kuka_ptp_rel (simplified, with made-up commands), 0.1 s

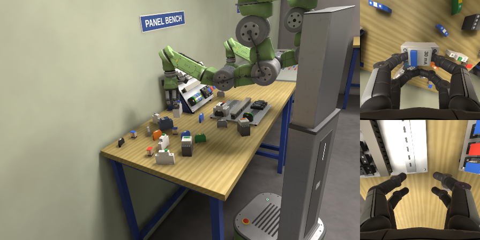R joints -2 -20 79 53 121 147 112, 481 -181 130, -1 0 -100, 98 18 -1, 54, tips 18 -35 146, 18 35 147, -18 34 146, -18 -34 146. L joints 20 -19 85 50 65 -155 -5, 463 337 169, 0 1 -100, -63 78 1, 37, tips 19 26 146, 18 -27 146, -18 -5 139, -18 4 139. Torso joints 810. Base. Camera -458 1044 614, 71 -57 -42, -66 -74 -10

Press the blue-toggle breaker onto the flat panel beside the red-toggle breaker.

R: PTP_REL {A1 2.26, A2 2.64, A3 -0.49, A4 -2.60, A5 0.50, A6 -0.78, A7 -1.27}
R: GRIP(54.4)
L: PTP_REL {A1 -4.15, A2 -2.28, A3 1.04, A4 1.72, A5 1.04, A6 -1.32, A7 -3.57}
L: GRIP(22.6)
SET_torso({t1 -1.6})
